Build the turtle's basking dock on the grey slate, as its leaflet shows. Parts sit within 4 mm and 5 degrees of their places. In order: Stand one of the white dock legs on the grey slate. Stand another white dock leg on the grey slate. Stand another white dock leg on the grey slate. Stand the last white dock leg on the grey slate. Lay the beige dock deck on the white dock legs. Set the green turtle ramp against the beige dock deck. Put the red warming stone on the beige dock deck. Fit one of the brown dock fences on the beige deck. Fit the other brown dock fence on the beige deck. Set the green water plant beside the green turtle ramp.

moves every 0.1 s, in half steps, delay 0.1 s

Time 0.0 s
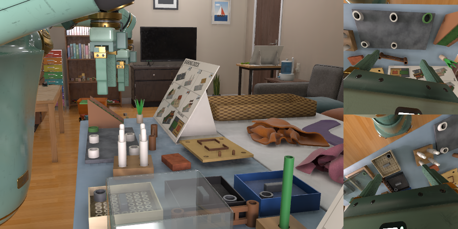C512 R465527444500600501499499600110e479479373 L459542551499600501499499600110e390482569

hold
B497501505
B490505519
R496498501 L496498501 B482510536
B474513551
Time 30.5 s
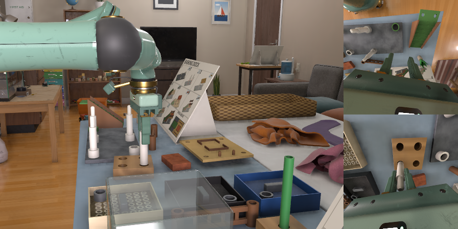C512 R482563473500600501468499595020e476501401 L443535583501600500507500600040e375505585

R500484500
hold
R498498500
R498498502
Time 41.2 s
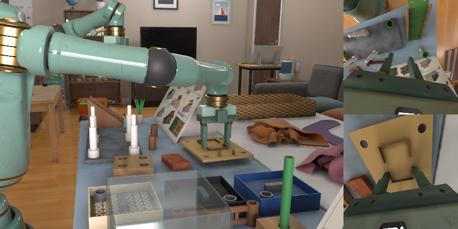C512 R534581513500600501595499530064e491517456 L448532586501600500529500596040e387499617

R500500500500500500490
R500500500500500500490
hold
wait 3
R498480498
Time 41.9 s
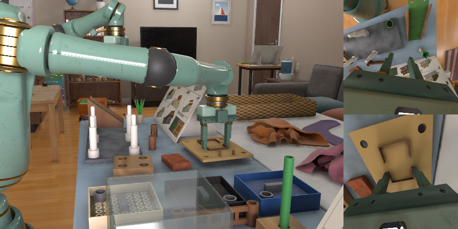C512 R534581513500600501595500530064e491517456 L448532586501600500529500596040e387499617

R498454498
R500424500
R500406500
R498408500
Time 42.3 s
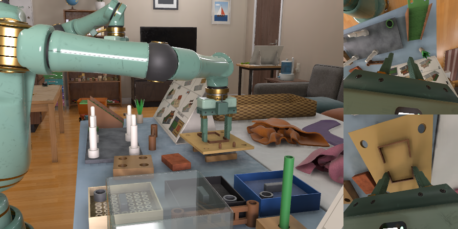C512 R534573513501600501595499530064e492512454 L449532586501600500529500596040e387499617

R498422500
R500454500
R500482500
hold
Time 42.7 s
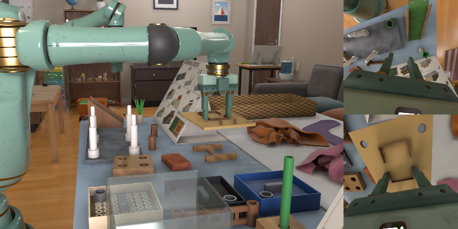C512 R534558513501600501595499530064e492503453 L448532586501600500529500596040e387499617

hold
R494478501500506500500
R485460501502516500500
R469456502502532498500
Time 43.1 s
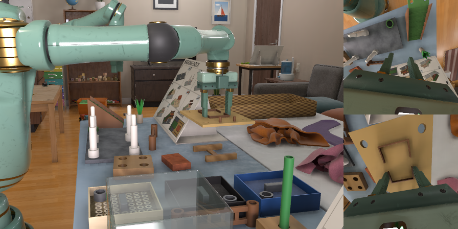C512 R533555513500600501596499527064e492502453 L449532586501600500529500596040e387499617

R455464503500548500500 L498498498
R448476506500556502500e501504484
R447486508500558500500
R448494506500558500500
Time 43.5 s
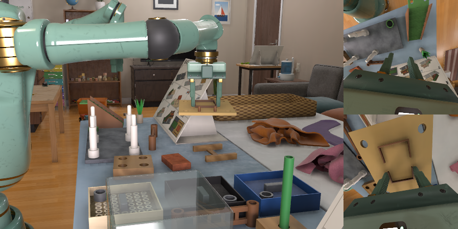C512 R524549514501600501600499491064e493500449 L448532586501600500529500596040e387499617

R448496506502558500500
R448498506502558502500
R446498506500558502500
R446498506500558500500
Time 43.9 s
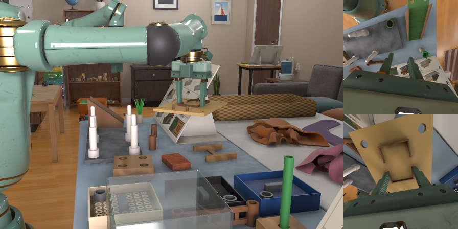C512 R513549516501600501586500450064e493503447 L449532586501600500529500596040e387499617

R448498506500558500500
R448498506502558502500
R447496508502558500500
R448498506500558500500
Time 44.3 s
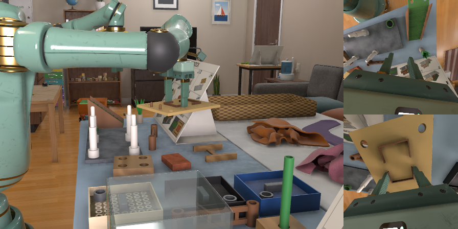C512 R502549517501600502557501418064e493507446 L449532586501600500529500596040e387499617

R446498506500558502500e498526512
R448498506500558502500e498520512
R448498506500558500500e498508510
R448496506500558500500e498500510
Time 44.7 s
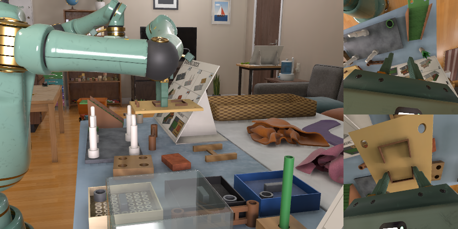C512 R492549519501600501516501401064e492511448 L449532586501600500529500596040e387499617

R448496506500558500500e500502512
R448498506500558500500e499502514
R448498506502558500500e499504516
R448496506502558500500e497502518
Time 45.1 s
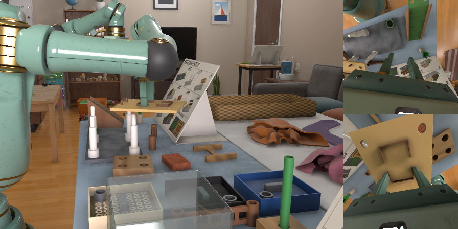C512 R480549521502600501472502404064e492512451 L449532586501600500529500596040e387499617

R448498506500558502500e496504520
R450498506500558502500e496500522
R448498506500558500500e495502524
R448496506500558500500e495502526
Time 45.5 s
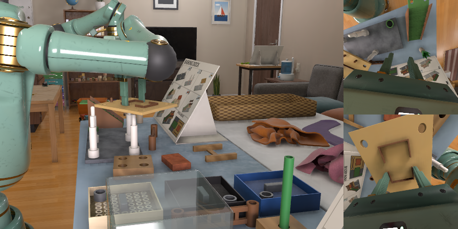C512 R470549522501600502434502425064e492513455 L448532586501600500529500596040e387499617

R448496506502558500500e495504527
R448498506502558500500e492512529
R450498506500556502500
R458496504500546502500
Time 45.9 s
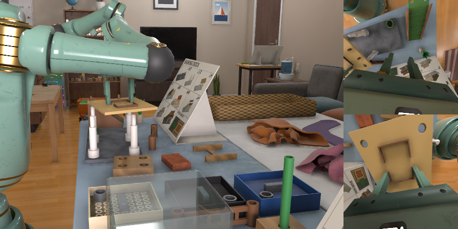C512 R459549524501600502408502460064e490514461 L449532586501600500529500596040e387499617

R469498502500534500500
R484498501500520500500
hold
hold
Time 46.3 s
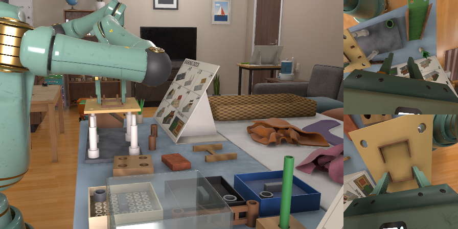C512 R453549525501600502402501482064e489517466 L448532586501600500529500596040e387499617

hold
R498508500500498500500
R498516500500498502500
R500520500
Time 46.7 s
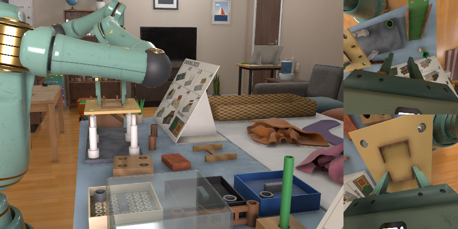C512 R453551525501600502402501481064e489518466 L448532586501600500529500596040e387499617

R500518500
R498524498
R498528498
R500530500
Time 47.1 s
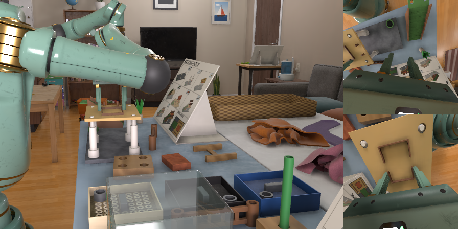C512 R453556525500600502402500481064e488521464 L448532586501600500529500596040e387499617

R500526500
R498514500
hold
hold
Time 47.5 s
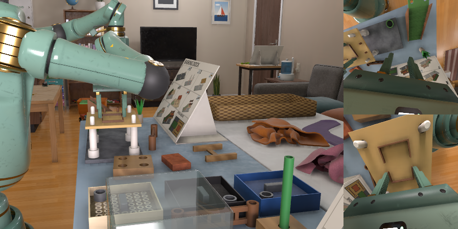C512 R453561525500600502402500481064e487525464 L448532586501600500529500596040e387499617

hold
R498500498500500500516
hold
R500502500
hold
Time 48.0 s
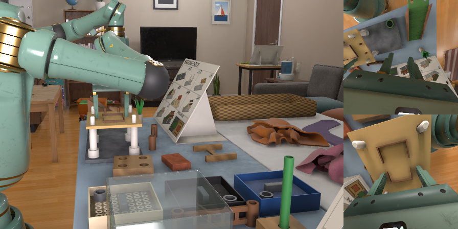C512 R453561525500600502402501481080e487525464 L448532586501600500529500596040e387499617

hold
hold
R500480500 L486514509500494500540
R502458498 L469530522500486500540
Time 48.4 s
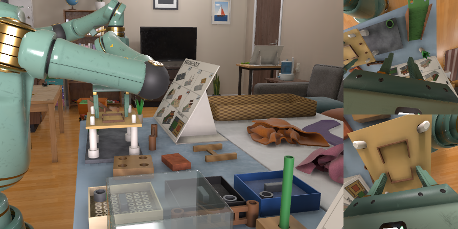C512 R453560525500600502402501481080e487525464 L448532586501600500529500596041e387499617

R514442491500498500500 L447552541500476500540e442540523
R533440476500496500500 L430570554500468502526
R565460458500492500500 L423580558500466502500
R591482440500490500500 L426576555502466500500
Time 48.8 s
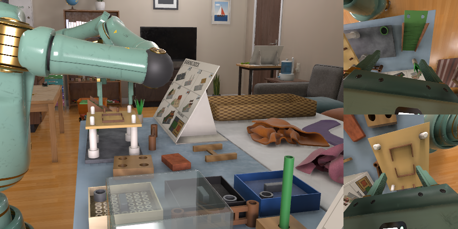C512 R459549521500600502402501478080e490517461 L436545596500600500510500600106e375507622

R605500433500490500500 L443558540502474500500
R607510431498490500503 L462536527500482500500
R607516431498490500500 L481518515
R605522433500488498500
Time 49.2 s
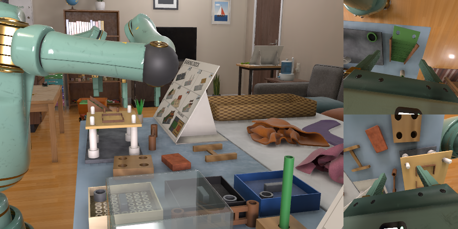C512 R481549507500600502404500471083e492513440 L426556604501600500492500600106e359513625

R598542438500490498500
R586566446498492498500
R561588459498494498500
R538598475500496498500
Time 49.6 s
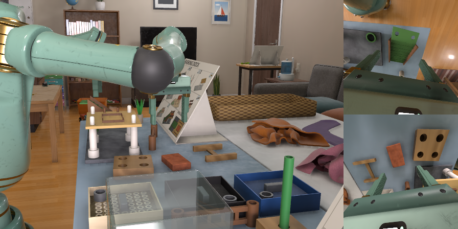C512 R500560494500600501407501464083e490515424 L426556604501600500492500600106e357513625

R516584489
R505558497
R498528500
R498508500
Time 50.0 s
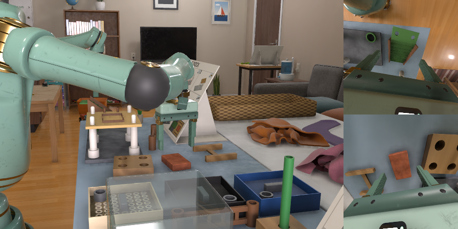C512 R504575492500600502407501463083e487523421 L426556604500600500492500600106e358513625

hold
hold
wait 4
L500514498500500502500
L500530498
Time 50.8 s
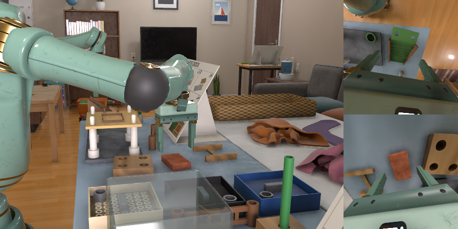C512 R504576492501600502407501463083e487523421 L426557604500600500492500600106e358513625

L500548500
L498560500
L498560500
L498552500
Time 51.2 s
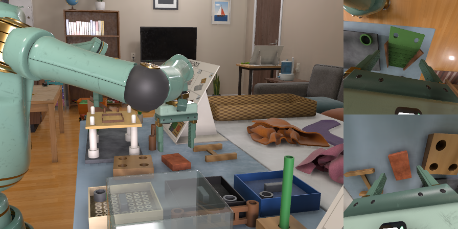C512 R504576492501600502407501463083e487523421 L426568604499600500492500600106e357518624

L498540500
L498528500
L500514498
hold
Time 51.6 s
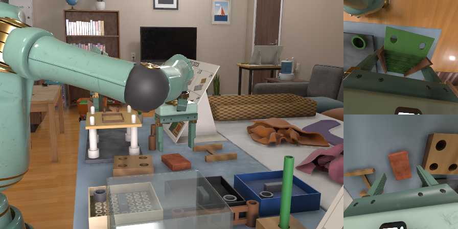C512 R504576492501600502407501463083e487523421 L426576604499600500492500600106e357523623

hold
L498498500500500500460
L498498502500500500460
L500498500500500500460
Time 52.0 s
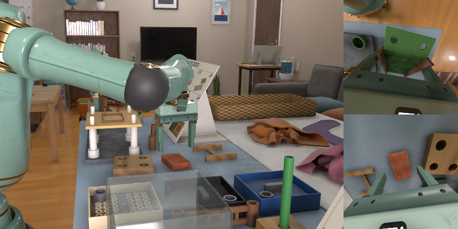C512 R504576492501600502407501463083e487523421 L426576604499600500492500600092e357523623

L500500500500500500460
L500500500502500500490
L498500500500500500490
L498500500500500500490
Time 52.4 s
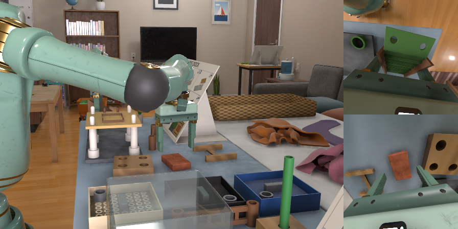C512 R504576492501600502407501463083e487523421 L426576604499600500492500600080e357523623

hold
hold
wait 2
L500478500
L500454500
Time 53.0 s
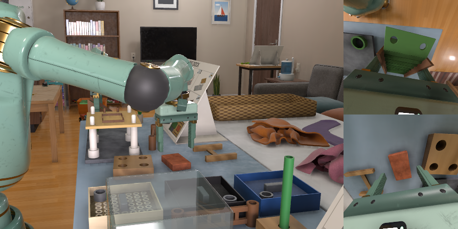C512 R504576492501600502407501463083e487523421 L426576604499600500492500600080e357523623

L500434500
L500430498
L500452498
hold
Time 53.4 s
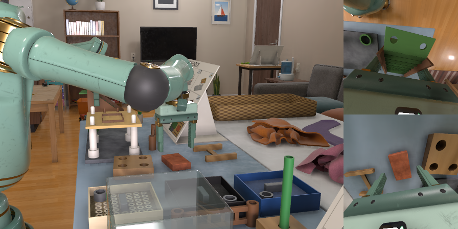C512 R504576492501600502407501463083e487523421 L426564604500600500492500600080e358517624

hold
hold
L504498489500486498500e506506499
L511498476500472498500
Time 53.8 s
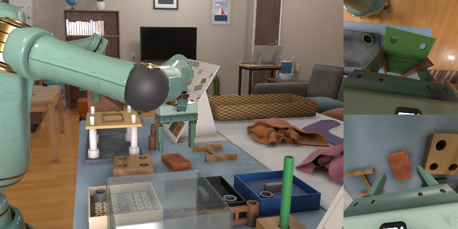C512 R504576492501600502407501463083e487523421 L426562604499600500492500600080e358516625

L517500463500460500500
L521500453500450500500
L523500447500446500500
L523500447500444498500
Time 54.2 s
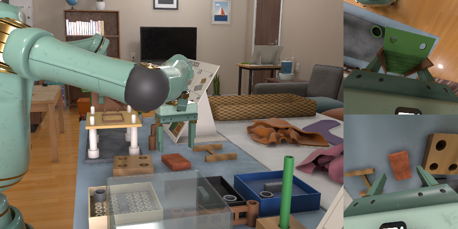C512 R504576492501600502407501463083e487523421 L429563597499600501464499593080e364516624

L523500447498444498500
L523500447498444500500
L524500448500444500500
L524500448500444498500
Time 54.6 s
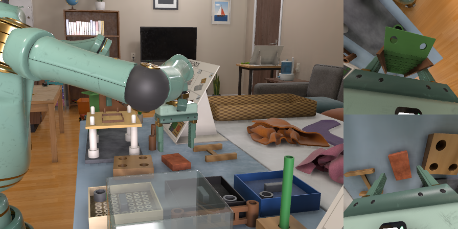C512 R504576492501600502407501463083e487523421 L434563586500600500429500571080e373513622

L523500447500444498500e546494485
L523500447498444500500
L523502447498442500500
L522500449500444498500
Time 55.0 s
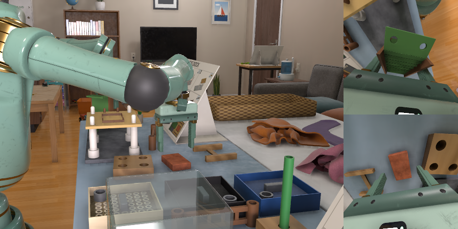C512 R504576492501600502407501463083e487523421 L439564574499600500407500536080e383511619

L520500451500450498500e545464480
L517500452498456500500e546400472
L516502460498460500500e545350458
L514502472500466498500e542354441
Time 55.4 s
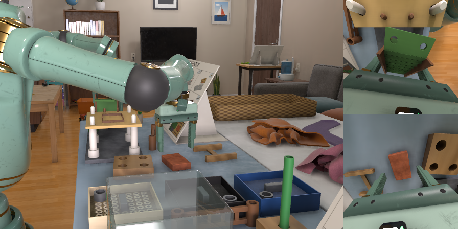C512 R504576492501600502407501463083e487523421 L443565564499600499400499498080e393500614

L509502485500476498500e528400448
L505500495e514450470
L500498500e504486491
Le500498498
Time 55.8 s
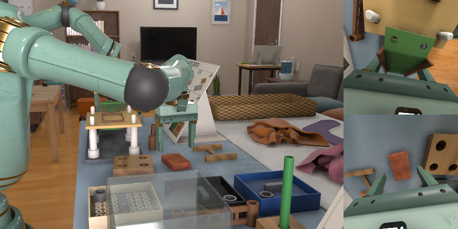C512 R504576492501600502407501463083e487523421 L445566559500600499402500480080e399478604

hold
L499500496
L500506490
L503512486500498500500e518496483
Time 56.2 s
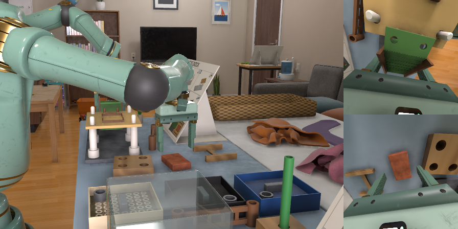C512 R504576492501600502407501463083e487523421 L445566559500600499402500480080e400478604

L502514488e515494485
L500512492e513500488
L498514498e507504495
L498516500e507504495
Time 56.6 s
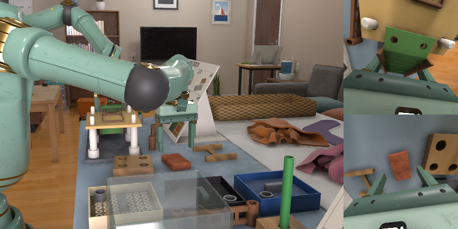C512 R504576492501600502407501463083e487523421 L446569557499600499402499479080e402478602

L498518500
L500516500
L500508500
hold
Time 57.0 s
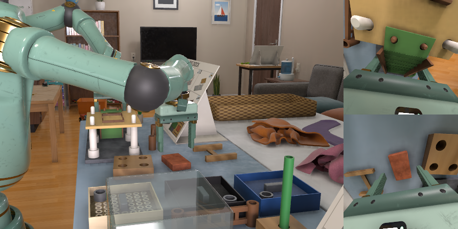C512 R504576492501600502407501463083e487523421 L446573557500600499402499479080e404480601

hold
L498500500500500500518
hold
hold
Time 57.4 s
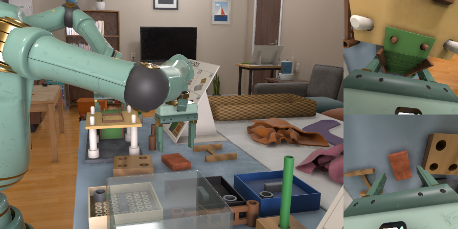C512 R504576492501600502407501463083e487523421 L446573557500600499402499479082e404480601

hold
hold
hold
R498512500 L500478500
R498524502 L500452500
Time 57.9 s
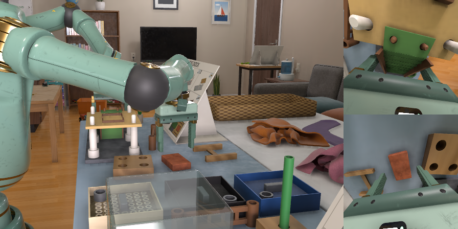C512 R504576492501600502407501463083e487523421 L446573557499600499402499479098e404480601

R498534502 L498422500
R498538500 L500404502502504500500
R498534500 L506416522502516502500
R500524500 L514440543500532502500
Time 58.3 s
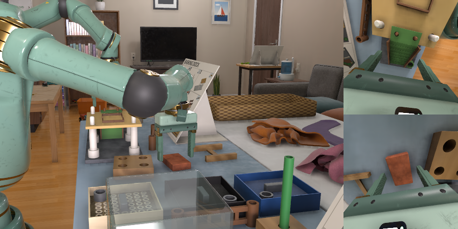C512 R503584492501600502407501463083e486526421 L446556558500600500402500482098e399471601

R500512500 L520472565500546502500
R498504500498498500460 L522496578500556500500
R498500500500498500460 L523510580500560500500
R500498500500500500460 L525514582502560500468
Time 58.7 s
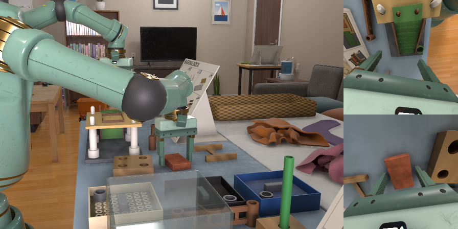C512 R504586492501600501407501462059e486528422 L451552572499600499402500518098e393473607

R500498500500500500490 L525516582502560500500
R500498500500500500490 L525516582500560498500
R498498500500500500490 L523516580500560498500
L523516580502560498500
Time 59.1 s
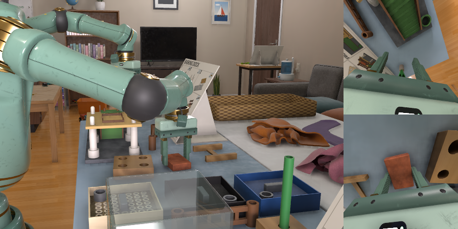C512 R504586493501600501407501462056e486528422 L457555589500600499419500559066e391484613

L525514580502560500500
L525514580502560500500
R500498500 L523516578502558498500
L522516576500556498500
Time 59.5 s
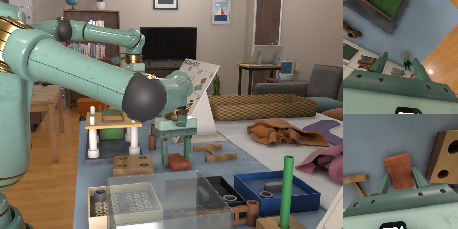C512 R504586492501600501407501462056e486528422 L462558607499600499453500588066e392493614

L519512561500544498500
L513506539502530498500
L507502518502516498500
L503498505502506500500
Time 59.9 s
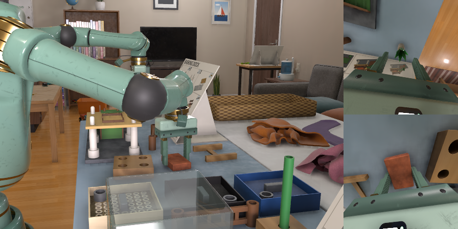C512 R504586493501600501407501462056e486528422 L466561618500600499480501598066e394499613

hold
hold
R498478500
R498452500
